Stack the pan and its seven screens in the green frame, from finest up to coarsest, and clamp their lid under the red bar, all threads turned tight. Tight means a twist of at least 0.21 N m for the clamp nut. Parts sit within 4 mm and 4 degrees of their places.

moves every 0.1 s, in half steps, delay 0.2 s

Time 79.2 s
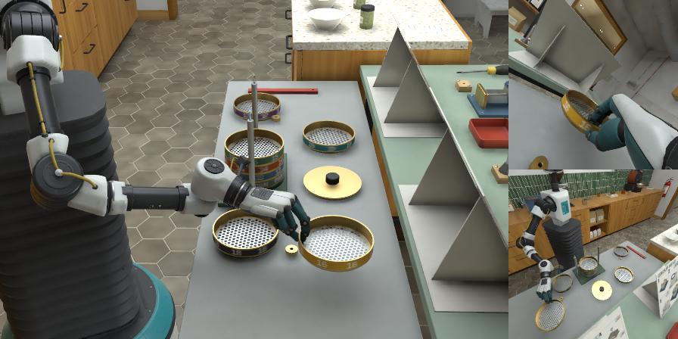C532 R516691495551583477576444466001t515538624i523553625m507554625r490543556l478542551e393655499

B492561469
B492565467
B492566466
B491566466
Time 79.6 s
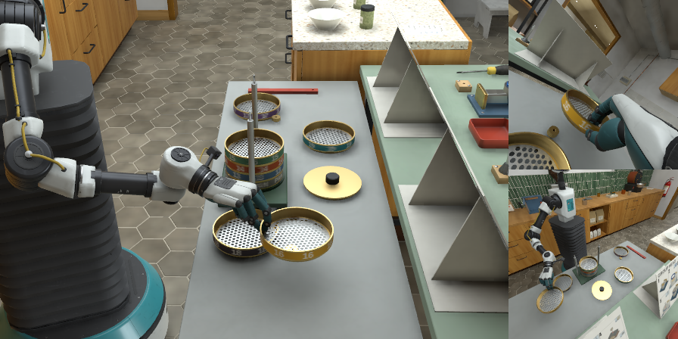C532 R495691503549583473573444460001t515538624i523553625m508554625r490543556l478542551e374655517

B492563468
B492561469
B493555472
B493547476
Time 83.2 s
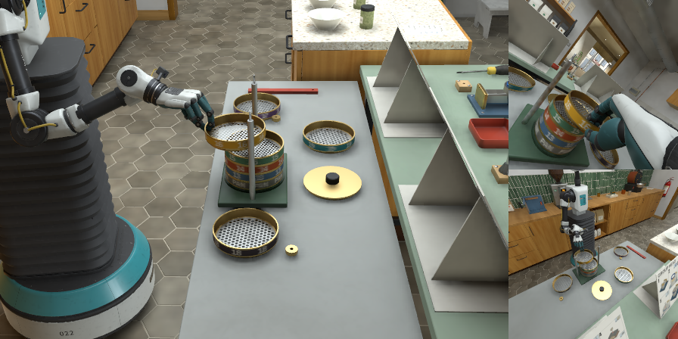C532 R467674586552583480578444471001t516538624i524553625m506554625r490543556l478542551e349679601

hold
hold
hold
hold
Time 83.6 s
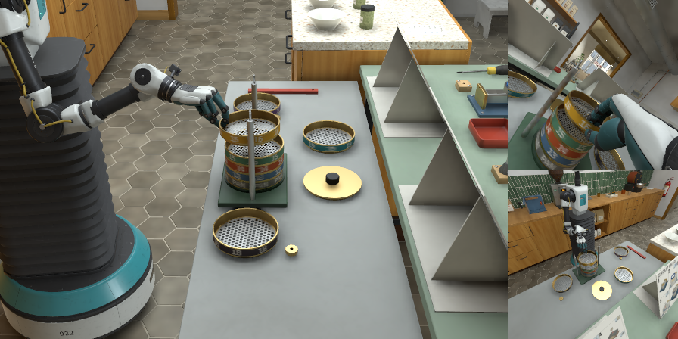C532 R474674588553583481578444472001t516538624i524553625m506554625r490543556l478542551e355679605

hold
R496496501
hold
hold
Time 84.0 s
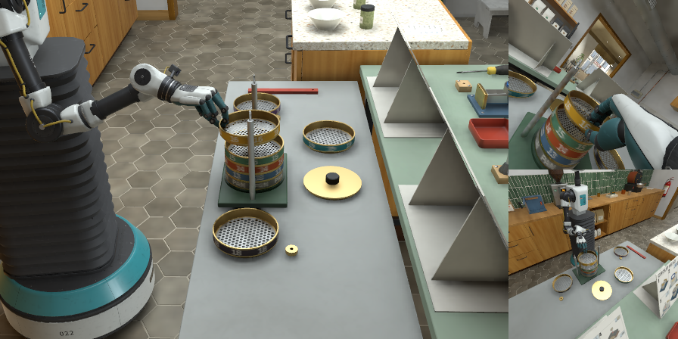C532 R474674588553583481578444472001t516538624i524553625m506554625r490543556l478542551e355679605

hold
R510510499501500487500
R521526501501500479500
R517538502501500481500
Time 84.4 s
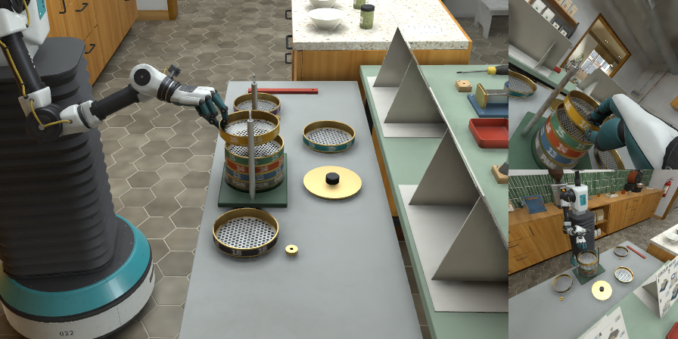C532 R473674588553583481578444472001t516538624i524553625m506554625r490543556l478542551e355679604

R505532503
R491518504500500498500
R485504506500500502500
R489498505502500508500t502517493i497491496
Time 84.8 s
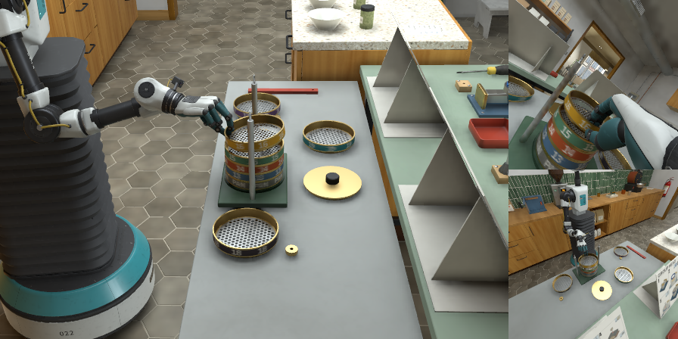C532 R477680588561577481572437472001t516538624i524553625m506554624r490543556l478542551e353680605

R496496501503500512500
R500494500504500516500
R500494502506500517500
R500494502506500515500
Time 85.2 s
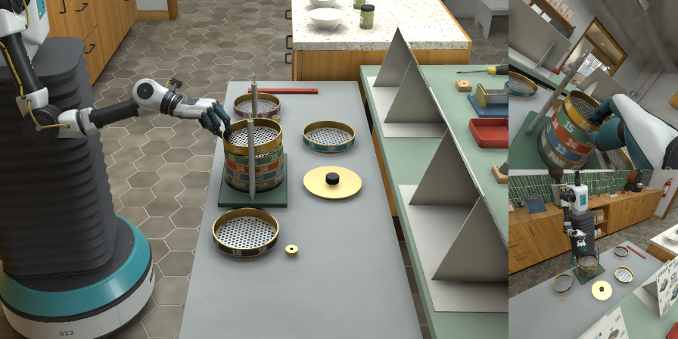C532 R475682588557580482575440471000t515538624i524554625m506554625r490543556l478542551e353680606

R500496502502500510500
R500496502
R500496502
R500496500
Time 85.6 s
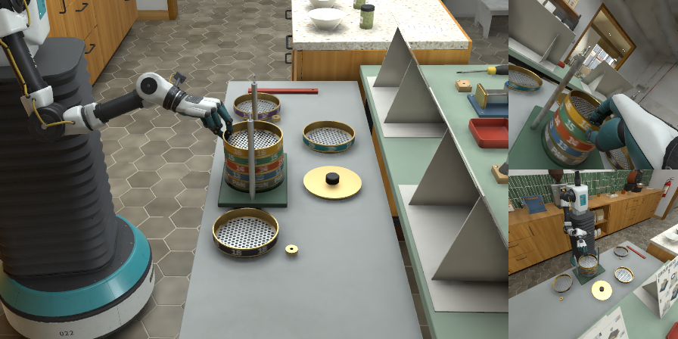C532 R476682588549586485580449469000t515538624i523553625m506554624r490543556l478542551e357679605

R500496500
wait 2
R499494502t502513496i499494498m500493497
Rt501505499i500498499m500498499
Rt500499500i500501500m500501500
R499494502t500497500i500503500m500503500
Rt500495500i500505500m500505500
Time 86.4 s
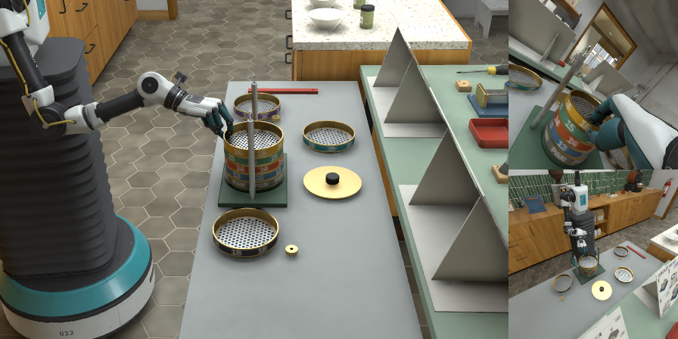C532 R476682588548586485581450469002t515537624i524554625m506554625r490543556l478542551e357678606

Rt500491500i500511500m500510500r500498504l500499504
Rt500493500i500509500m500508500r500499504l500499503
Rt500496500r500498507l501498506
Ri500501500l501500503
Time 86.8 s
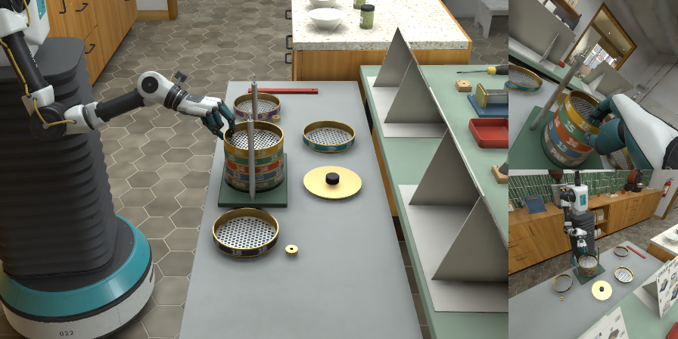C532 R476681588549586485580449469017t515530624i524562625m506562625r490542558l478541553e357678606

R499478502r500500503l500500503
R499446504500498500500r500500502l500500502
R501436520500488500500r500500502
R503462551500474500500
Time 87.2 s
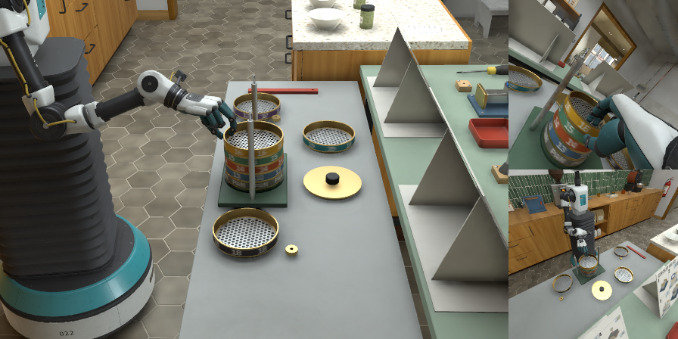C532 R476680588548586485580449469022t515528624i524565625m506565625r490541563l478540557e358678606

R505496575500462498500r500500502l501500501
R508514587499458496500
R508522587500456498500
R508526589501456498500l500499501
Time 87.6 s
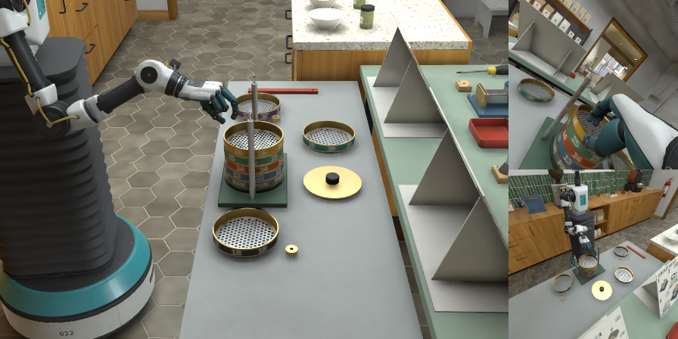C532 R477674599551586494584449484022t515528624i524565625m506565625r490541566l479540559e360678607

R508526587501456498500
R508528587501456496500
R508526587501456496500
R508526587501456498500
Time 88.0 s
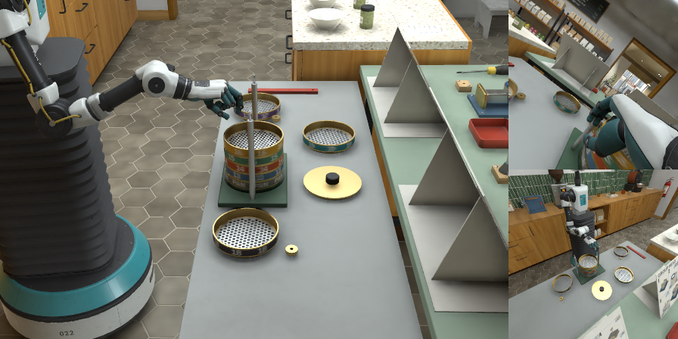C532 R479679614552585507585448506022t515528624i524565625m506565625r490541566l479539560e359679612

R510526586501456498500
R510526586500456498500
R510528586500456498500
R510526586501456498500
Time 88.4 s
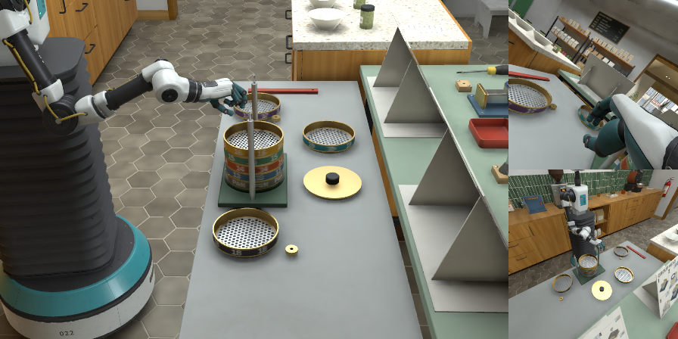C532 R481685633549584523578446533022t515528624i524565625m506565625r490541566l478539560e362679616

R510526586501456498500
R510526588501454498500
R510528588500456498500
R512526586500456498500
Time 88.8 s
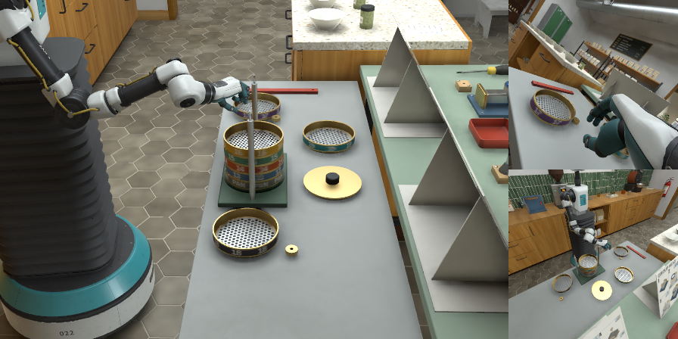C532 R483691650541583537564445554022t515528624i524565625m506565625r490541566l478539560e370676620

R508520572501464498500
R503510545501476498500
R499504521
hold
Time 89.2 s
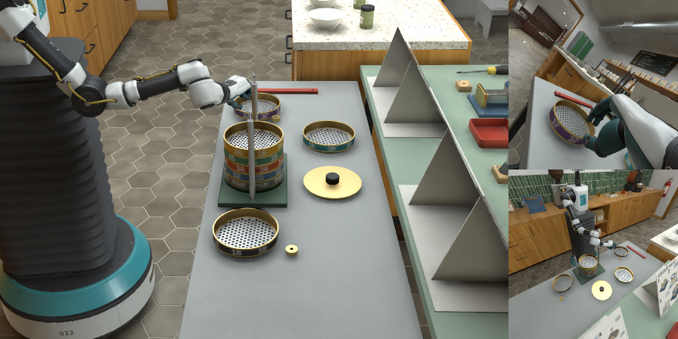C532 R485696666532583547547444568022t515528624i524565625m506565625r490541566l478539560e381670625

hold
hold
R505528511498500500500
R510556522
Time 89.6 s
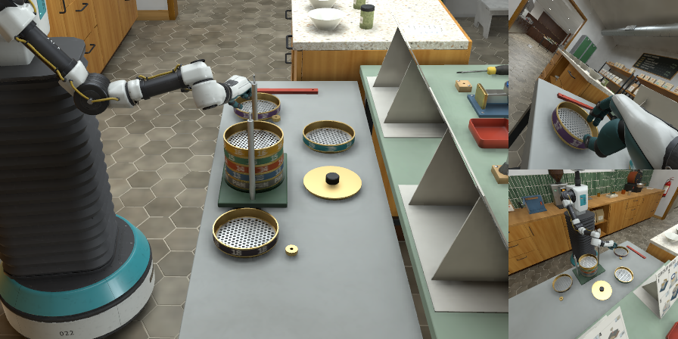C532 R485696667531582548545443569022t515528624i524565625m506565625r490541566l478539560e383668626

R508568523
R505554511
R499534502
R498514500
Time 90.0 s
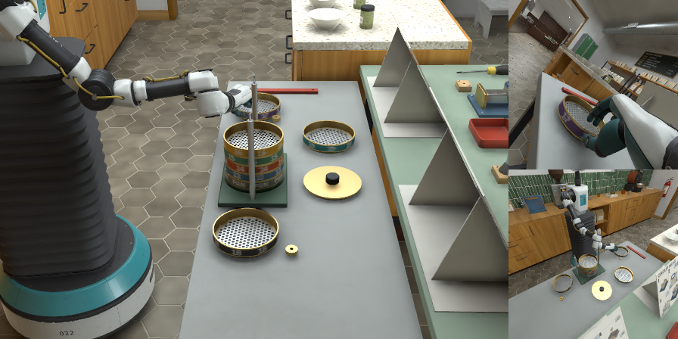C532 R487707670530583547545444570022t515528624i524565625m506565625r490541566l478539560e386666628

hold
hold
hold
Rt500504500i500496500m500496500
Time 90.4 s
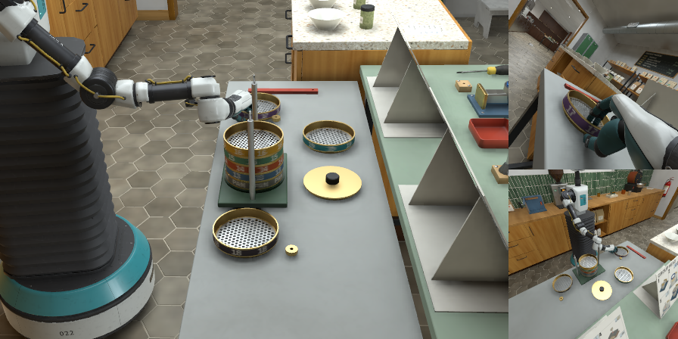C532 R487710670530583547545444570021t515529624i524565625m506565625r490541566l478539560e387665628

hold
Ri500495500
Rt500503500i500495500m500496500
Rt500503500i500495500
Rt500503500i500495500m500496500
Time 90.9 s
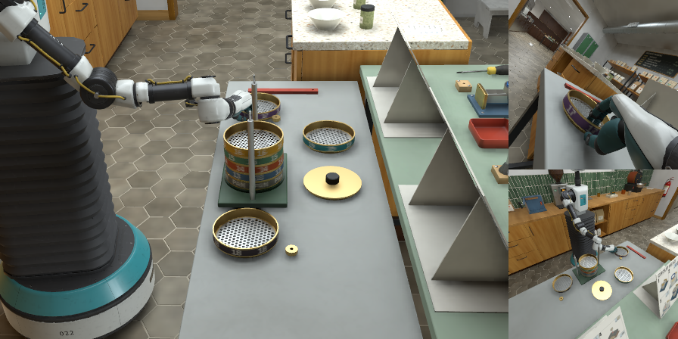C532 R487710670530583547545444570013t515532624i524560625m506561625r490541566l478539560e387665628

Rt500503500i500495500m500496500
Rt500504500i500495500m500496500
Rt500499500i500498500m500496500
Rt500504499i499497499m500499500r500500499l500500499
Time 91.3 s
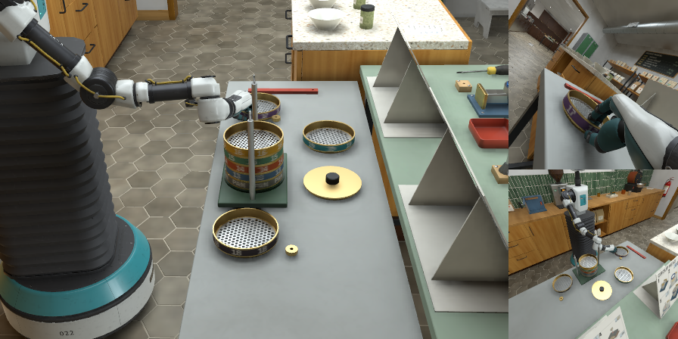C532 R487710670530583547545444570006t515535624i524555626m506557625r490541566l478539560e387665628

Rt501512496i498493497m499496498r500500497l501501498
Rt502519493i497491496m499493496l501500497
Rt502519493i498491496m499492496r500500497l501501497
Rt502519493i498490496m500492496r500500497
Rr500500497l501500498
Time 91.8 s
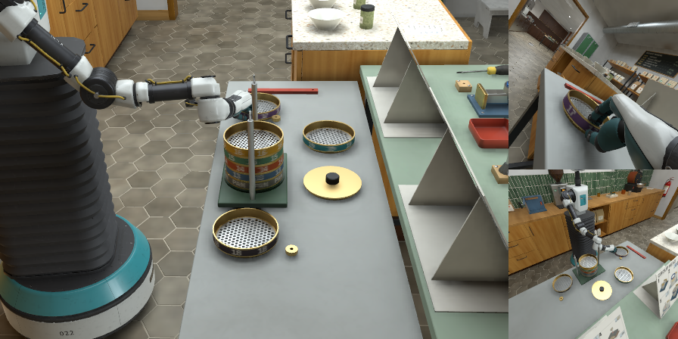C532 R487710670530583547545444570002t515537624i523553625m506555625r490540564l479539557e387665628

Rr500500497l500500498
Rr500500497l500500498
hold
Rm498491495r500501497l500501498
hold
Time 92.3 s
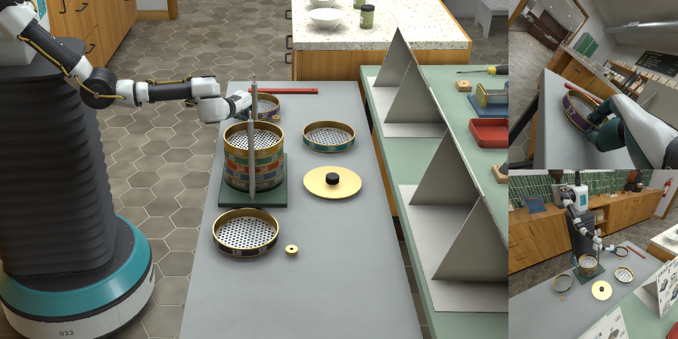C532 R487710670530583547545444570001t515538624i524553625m507555625r490540560l479540554e387665628

R497494503
Rt503518493r500501499l500501498
hold
hold
R498460500r499501499
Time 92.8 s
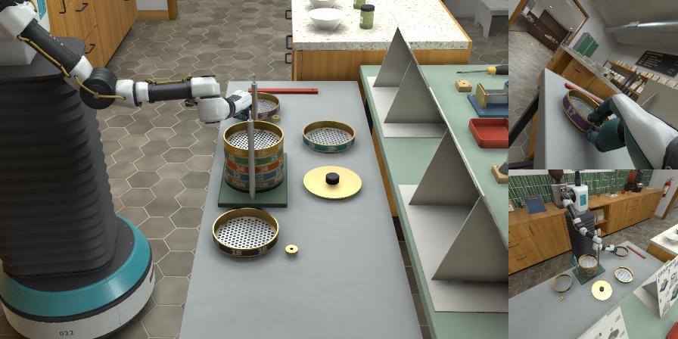C532 R487710670530583547545444570001t515538624i524553625m505555625r490541557l478541552e387665628

R498426500
R499396502
R497388503
R497380503
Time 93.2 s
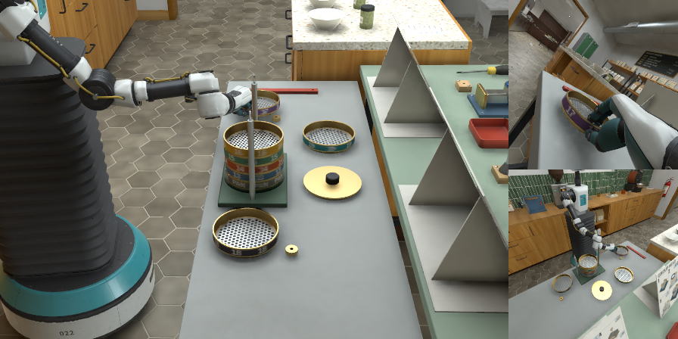C532 R487704670530583547545444570001t515538624i524553625m505555625r490542556l478542551e385666629

R498372500
R498370500
R498370500
R499370502
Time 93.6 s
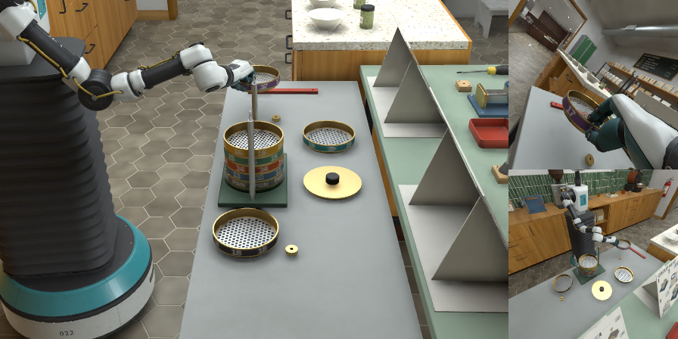C532 R487682670530583547545444570001t515538624i524553625m505555625r489543556l478542551e385666630

R499370502
R499368502
R498370499
R495374487502506500500
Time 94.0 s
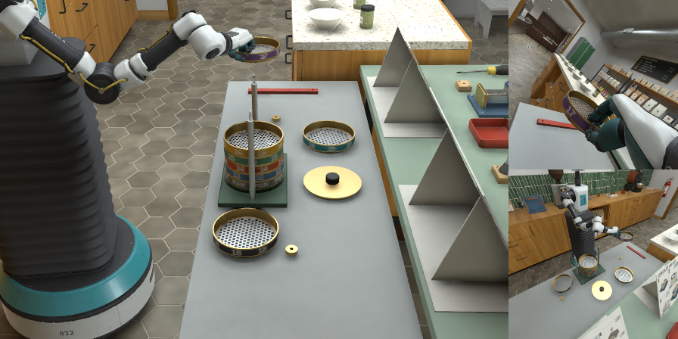C532 R487661670530583547545444570001t515537624i524553625m505555625r489543556l478542551e391661631

R490382468502514500500
R485406440502524500500
R481432416500534498500
R477464403500540500500
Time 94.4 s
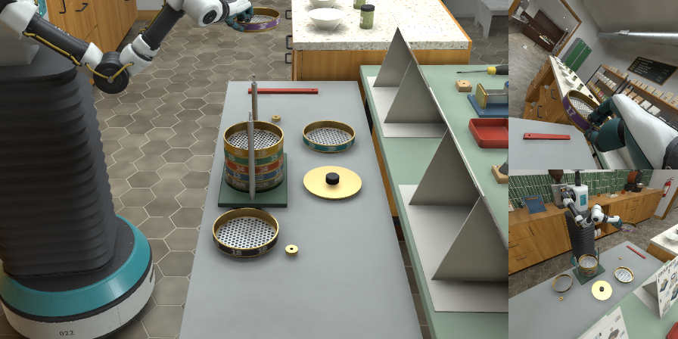C532 R487634667532583546548444568001t515538624i524553625m505555625r489543556l478542551e398654630

R476482399500544500500
R477494401502544500500
R478496398500544498500
R478498398500542498500
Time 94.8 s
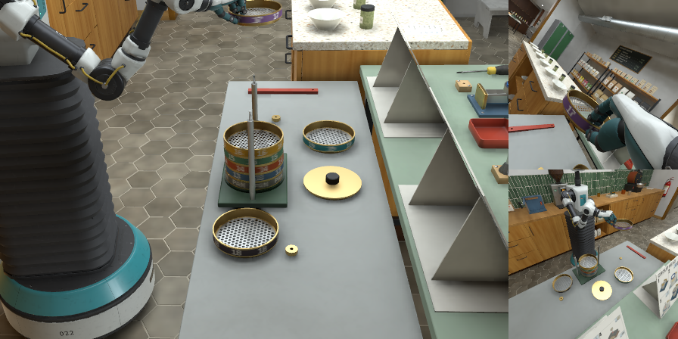C532 R483625649542583536563444554001t515538624i524552625m505555625r489543556l478542551e395657621

R478496398500544500500
R478496398500544500500
R478496398500544500500
R478496398500542498500
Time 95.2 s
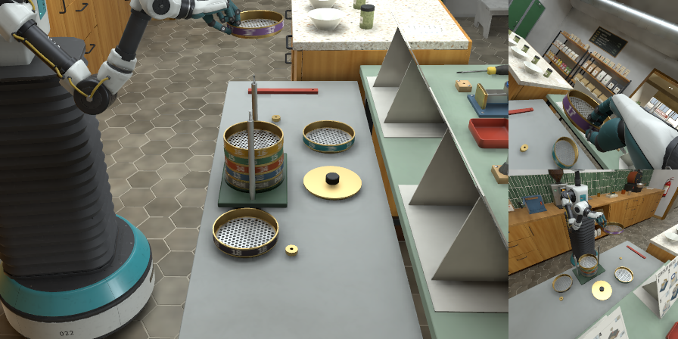C532 R480625628551583523576444533001t515538624i524552625m505555625r489543556l478542551e388661609

R479498400500542498500
R479502400498544499500
R479512402498544500500
R482540412500540500500
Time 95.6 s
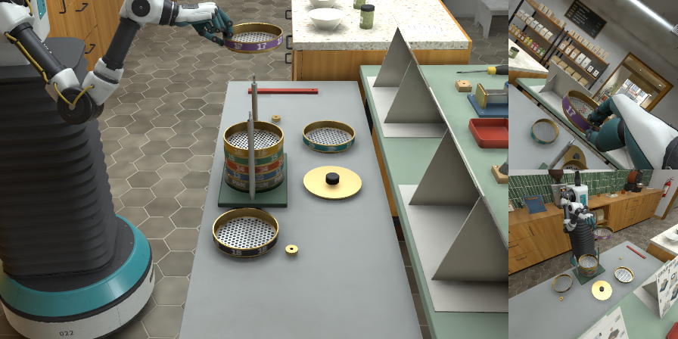C532 R476625607555583507582444510001t515538624i524552625m505555625r489543556l478542551e381662595

R485570425500534500500
R490600453500522498500
R494612477
R497620495
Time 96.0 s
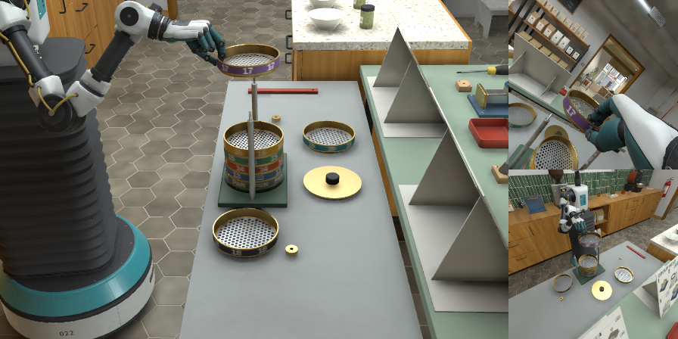C532 R473633589555583492582445487001t515538624i524553625m505554625r489543556l478542551e371663585

R498616500
R497600503
R497578503t504518493i497489495
R497542503
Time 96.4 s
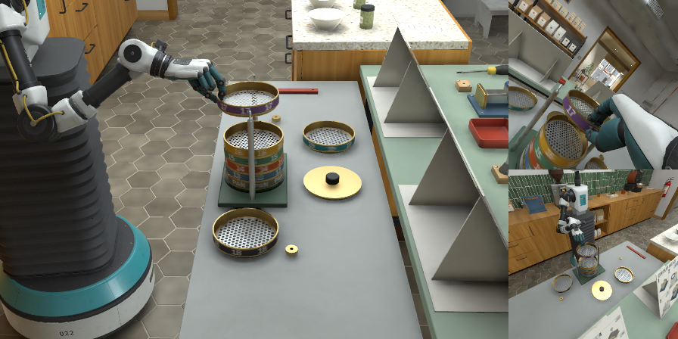C532 R472656585555583490581444484001t515537624i524553625m505554625r489543556l478542551e357671587

hold
R499496502
hold
hold
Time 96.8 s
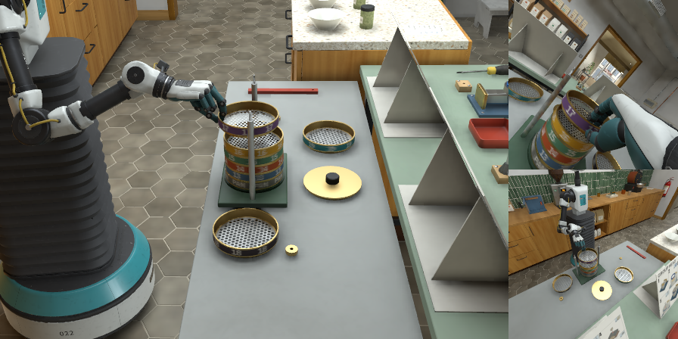C532 R472668585555583490581444484001t515537624i524552625m505554625r489543556l478542551e353674590

R514510498499502488500
R526528497501502479500
R521540501501502481500
R505532503
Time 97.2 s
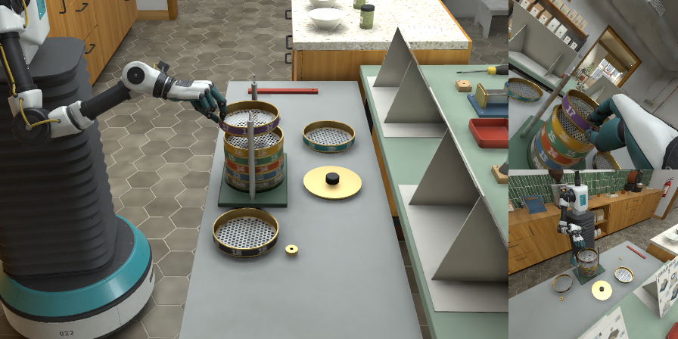C532 R472668585555583490581444484001t515537624i524552625m505554625r489543556l478542551e353674590

R491518504500500498500
R484504504500500502500
R488498501500500508500
R496498501501500512500
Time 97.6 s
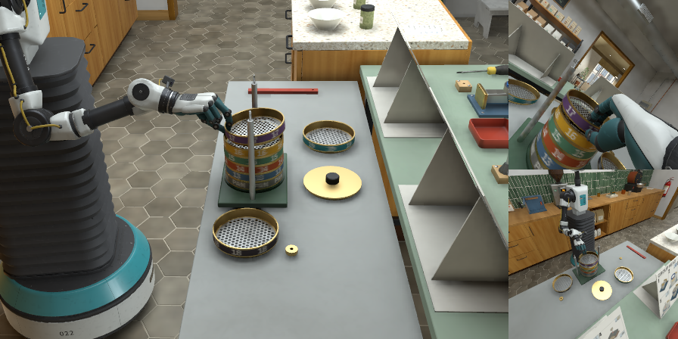C532 R476675585562577489575437483001t515538624i524552625m505555625r489543556l478542551e351676594

R500494502502498516500
R503494503503498518500
R500494502502500514500
R500494502501500510500
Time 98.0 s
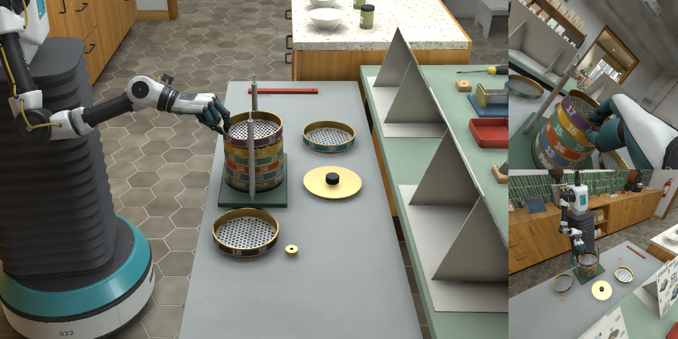C532 R475676585556582490580443482001t515538624i524552625m505554625r489543556l478542551e352676593

R500496502
R502496501500500500500
hold
hold
